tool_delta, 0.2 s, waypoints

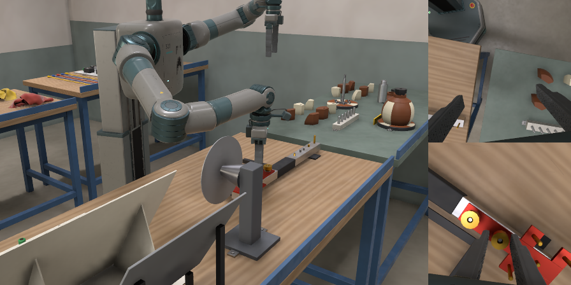R 146 586 1360, -1 100 0, -17 0 -99, 38. L 258 279 2001, 0 100 0, 31 0 95, 128. Base. Camera 648, 0 33 94, 100 1 0

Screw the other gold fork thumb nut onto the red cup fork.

R500501500500501434500 L500500500 B500500500
